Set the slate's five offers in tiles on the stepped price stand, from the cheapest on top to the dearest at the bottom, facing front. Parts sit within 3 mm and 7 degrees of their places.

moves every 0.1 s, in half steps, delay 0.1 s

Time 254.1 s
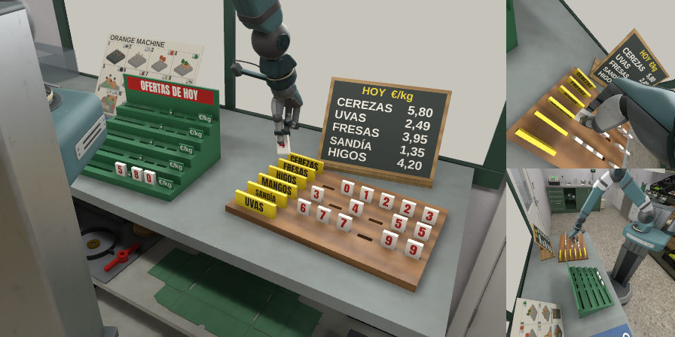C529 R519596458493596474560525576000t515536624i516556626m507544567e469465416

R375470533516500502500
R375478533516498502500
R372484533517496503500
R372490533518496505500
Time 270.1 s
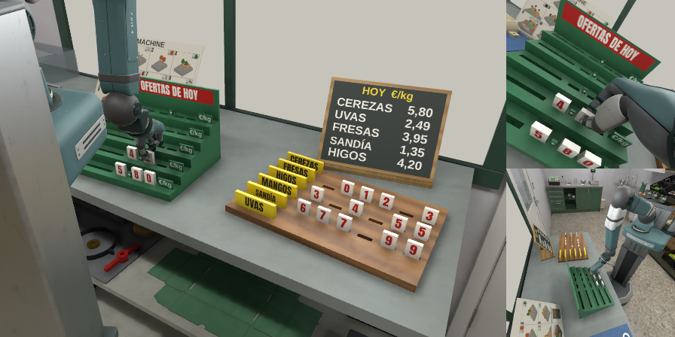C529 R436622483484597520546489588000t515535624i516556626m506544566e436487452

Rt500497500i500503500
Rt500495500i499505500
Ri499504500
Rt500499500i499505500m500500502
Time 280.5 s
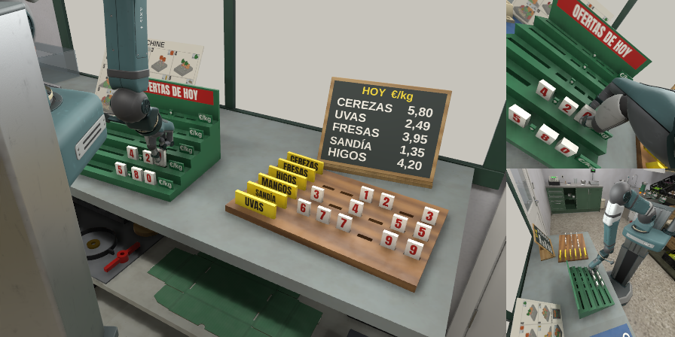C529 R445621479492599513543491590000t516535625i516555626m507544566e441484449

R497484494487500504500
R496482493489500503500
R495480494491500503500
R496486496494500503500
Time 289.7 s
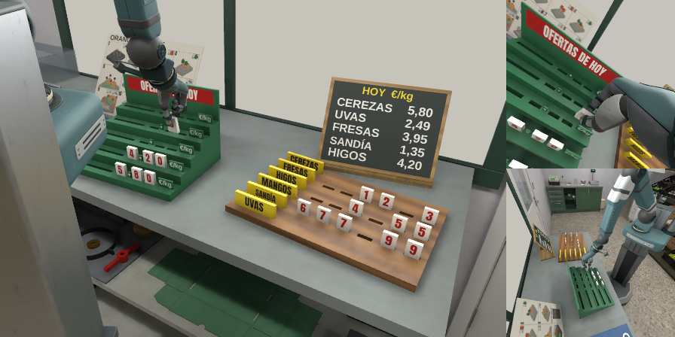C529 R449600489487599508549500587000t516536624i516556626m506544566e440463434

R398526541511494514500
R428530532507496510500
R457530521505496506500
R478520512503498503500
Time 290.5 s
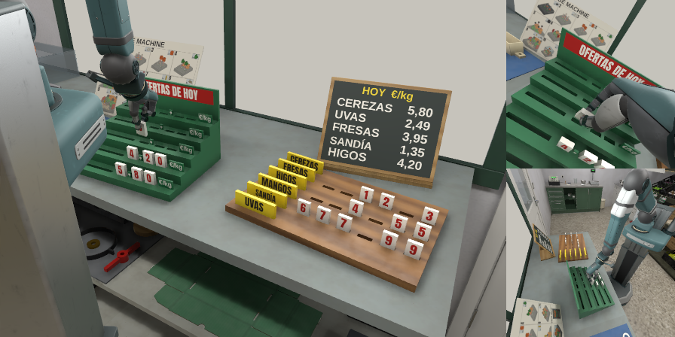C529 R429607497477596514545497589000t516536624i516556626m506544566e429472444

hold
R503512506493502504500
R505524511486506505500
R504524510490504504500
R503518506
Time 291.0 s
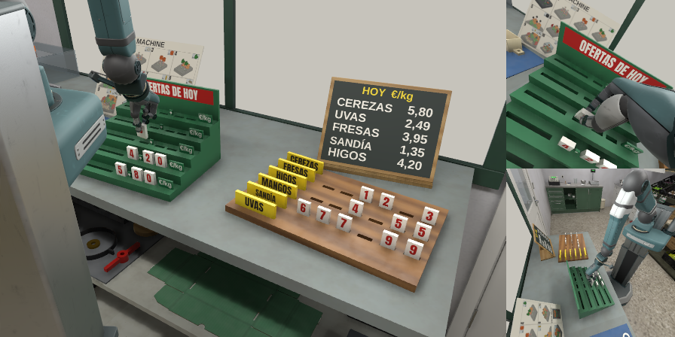C529 R429610498476596510547503588000t516536624i516556626m506544566e429474445

R500516500
R500514503
R500514503507500499500
R499512501514498498500
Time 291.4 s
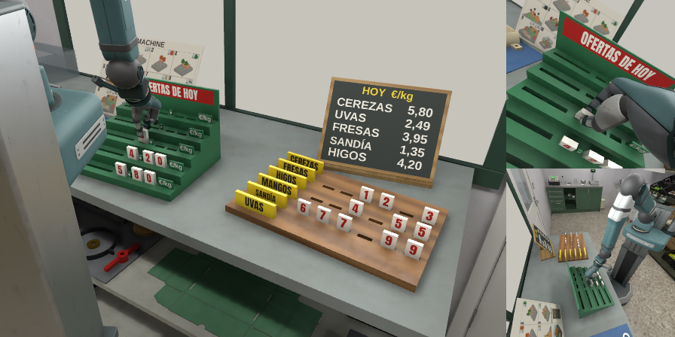C529 R430613499475596509547504588000t516536624i516556626m506544566e429477447

R497510500520498495500
R497508500520496495500
R499506501513498496500
hold
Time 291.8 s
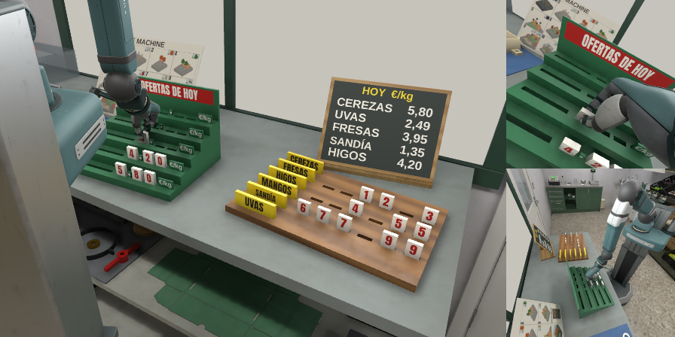C529 R429615500478595520545492589000t516536624i516556626m506544566e429481450

R500500500
hold
Rt499504499i500496499
Rt500501500i500499500
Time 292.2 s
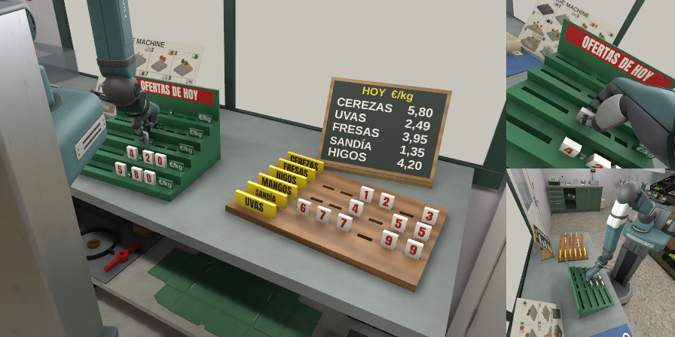C529 R429616500478595522545490589000t516536624i516556626m506544566e429482450

Rt500499500i500501500
Rt500497500i500503500
Rt500495500i500505500
hold
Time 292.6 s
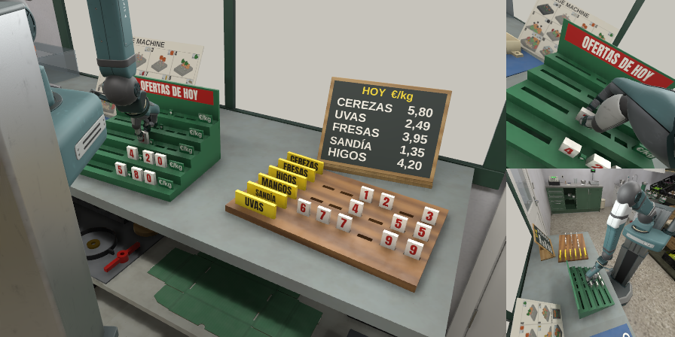C529 R429616500478595522545490589001t515535625i516558626m506544566e429482450

Rm500500502
Rt500499500m500500505
hold
Rm500500505
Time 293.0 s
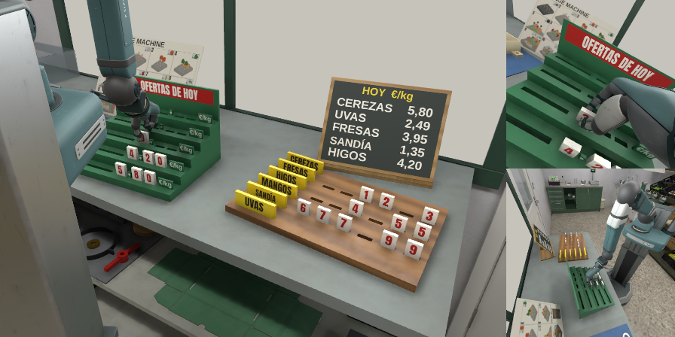C529 R429616500478595522545490589007t515531625i516562626m506543568e429482450

R500498500m500500502
R499484499m500500502
R502470496m500500502
R514470489499502499500
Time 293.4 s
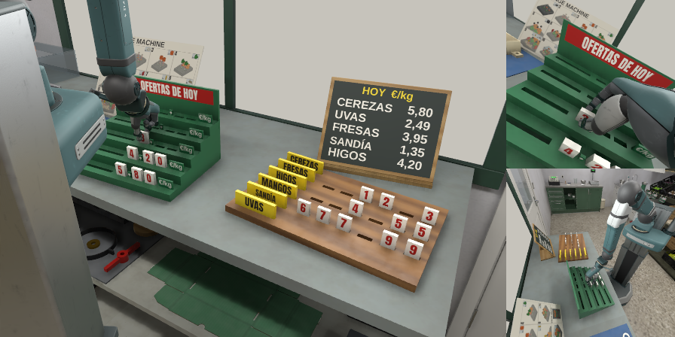C529 R429614500478595522545490589007t515531625i516562626m506543572e429481450

R532478478496502496500t500496500i499504499
R556486466492504491500
R579490453490508490500t500497500
R595492443489510488500
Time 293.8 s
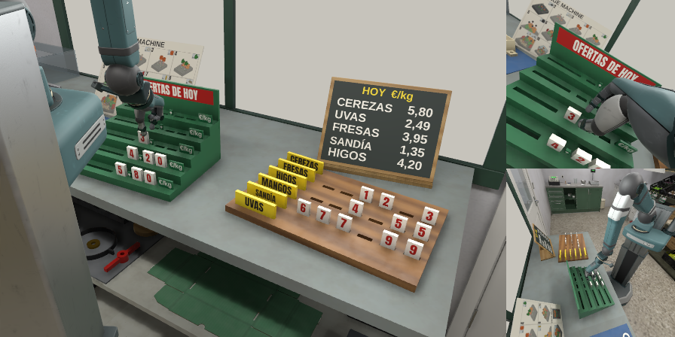C529 R436609495482596520546491588011t515528625i515564625m506543574e433475446

R607494435485510487500
R612496435485512487500
R614498434483512488500
R614500434485512490500
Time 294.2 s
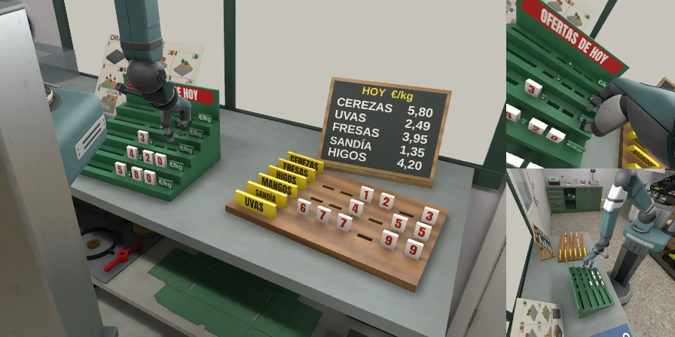C529 R458608482492599511553495585012t515527625i515566625m506543574e445471439

R614500434483512491500
R615502433482512492500
R617502431482512492500
R618502433483510494500
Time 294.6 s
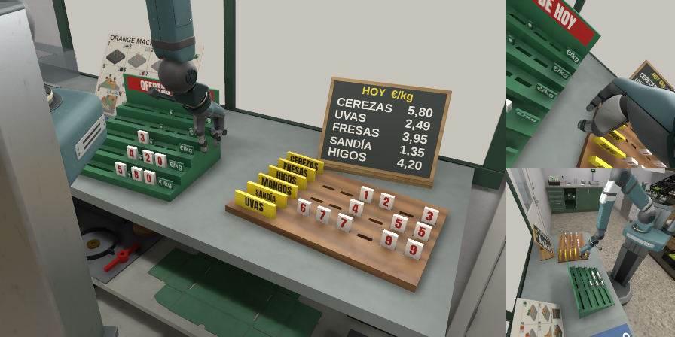C529 R484608466499600498561502579012t515527625i515566625m506543574e461469427

R618504433485510495500
R617506431483510497500
R617506431482508498500
R615506433483506500500
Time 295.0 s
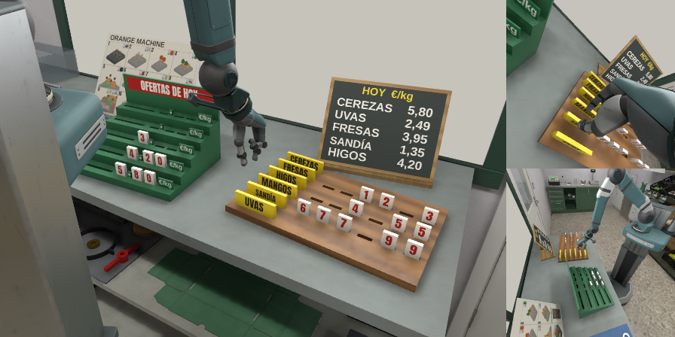C529 R505609453501599487566509575012t515527625i515566625m506543574e470470420

R615508433483504500500
R615508433484502501500
R614510431484502501500
R614510431486500502500
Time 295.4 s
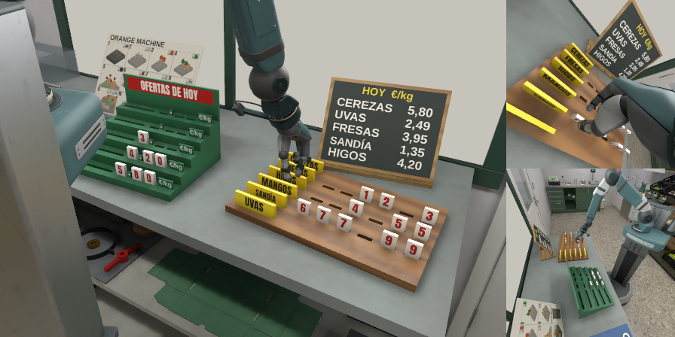C529 R533611437499597474568520570012t515527625i515566625m506543574e483476408

R614512431486498502500
R612514432487498504500
R608516434487496504500
R602518439490494504500
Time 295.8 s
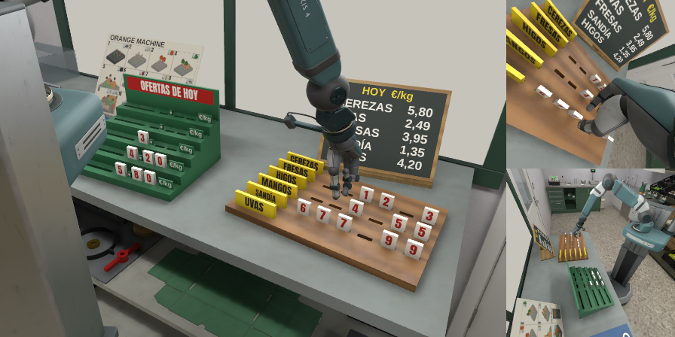C529 R557614422496593464567529569012t515527625i515566625m506543574e493487400

R591522445490494504500
R568524458494496503500
R543524473496498501500
R520514486
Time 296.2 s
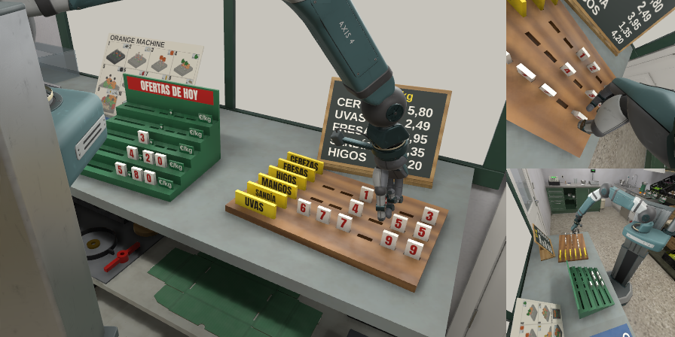C529 R573618412494591459563536569012t515527625i515566625m506543574e499498396

R507504496
hold
hold
R499518501
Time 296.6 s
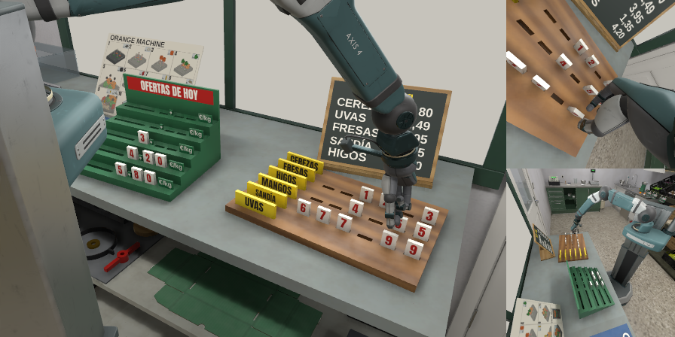C529 R576620410494590458563536569012t515527625i515566625m506543574e500502395

R497536500
R499542499
R500536500
R500526500
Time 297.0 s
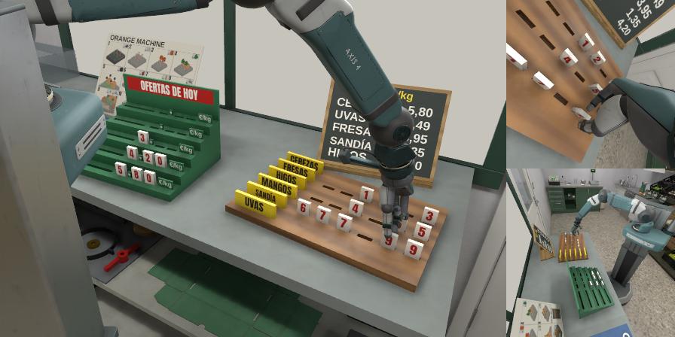C529 R576627410494590458563536569012t515527625i515566625m506543574e501507395

R500514500t500507500i500496501
hold
R500502500i500495500
Rt500505500i501493500
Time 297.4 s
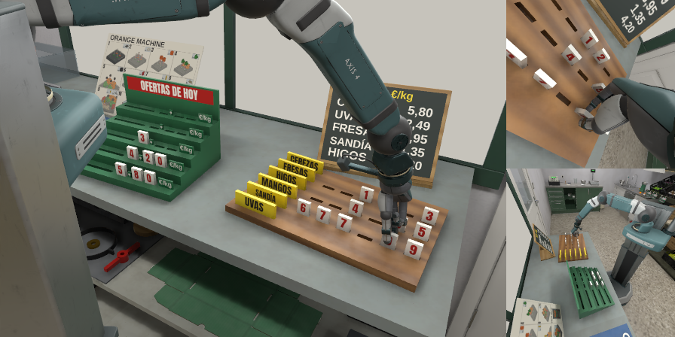C529 R576630410494591458563536569005t515533625i515563626m506543574e502510395

Rt500505500i501493500
Rt500505500i501494500
Rt500503499i500496499
Rt500505498i501493497m500500497
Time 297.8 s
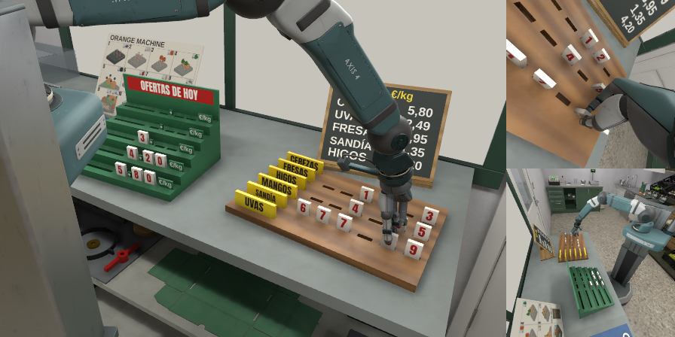C529 R576630410494591458563536569000t515536625i516559627m506543574e502510395

R499500501
R491496505500498500500t500508498i501491498m500500497
R486490508m500500497
R486492508500498500500
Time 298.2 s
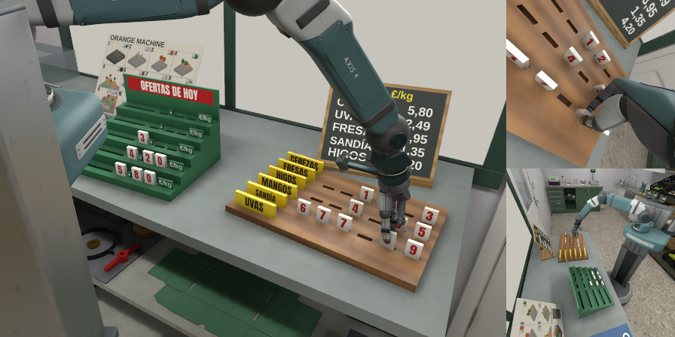C529 R575629411495591458562536569000t515537624i516558626m506544571e501509396

R487494507500498500500t500506498m500500497
R491490505
R493482504
R490472504m500501498
